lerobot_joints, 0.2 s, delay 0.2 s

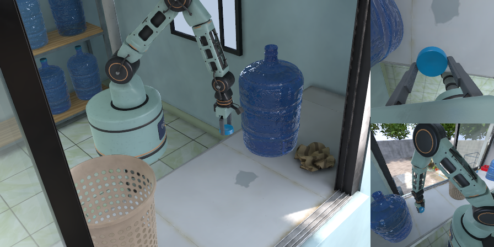R joints 7 39 -7 123 14 18 -2, 457 -96 187, 0 0 -100, -41 -91 0, 61. Torso joints 266. Camera 489 -1604 1190, -11 84 -53, 99 7 -10
{"j1.pos": 7.0, "j2.pos": 39.1, "j3.pos": -6.7, "j4.pos": 123.4, "j5.pos": 14.1, "j6.pos": 18.1, "j7.pos": -1.6, "grip.pos": 76, "t1.pos": 265.7}

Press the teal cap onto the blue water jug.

{"j1.pos": 2.5, "j2.pos": 27.3, "j3.pos": -12.4, "j4.pos": 117.0, "j5.pos": 9.6, "j6.pos": 36.8, "j7.pos": 2.7, "grip.pos": 64, "t1.pos": 265.7}
